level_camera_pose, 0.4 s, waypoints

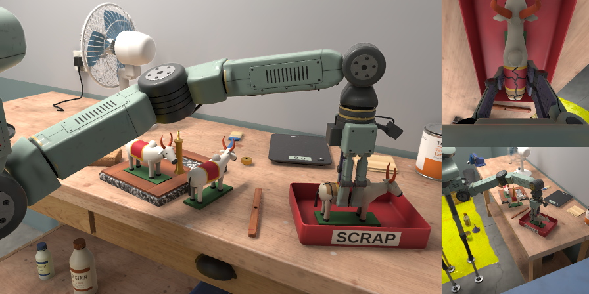R 249 347 661, 1 100 0, 0 0 -100, 38. Base. Camera 417, 1 36 93, 100 -2 0
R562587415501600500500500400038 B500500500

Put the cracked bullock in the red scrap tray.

R562587415500600500499500400060
